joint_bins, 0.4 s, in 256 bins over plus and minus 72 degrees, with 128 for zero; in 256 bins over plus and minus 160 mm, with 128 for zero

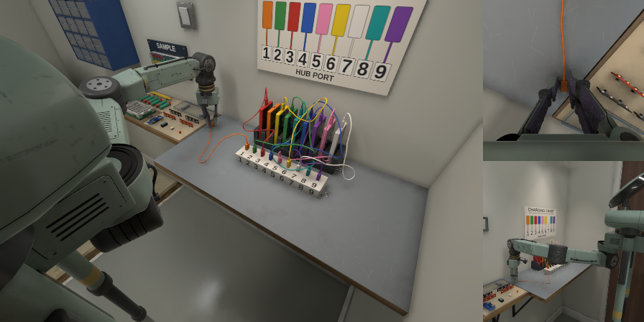R joints -68 102 95 77 -103 -88 -43, 751 297 23, 0 0 -100, -56 83 0, 19. Torso joints 585. Base. Camera 168 -330 534, 58 47 -66, 60 -80 -4

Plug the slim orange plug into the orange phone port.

128 128 129 128 128 129 128 22 128 128 128 128
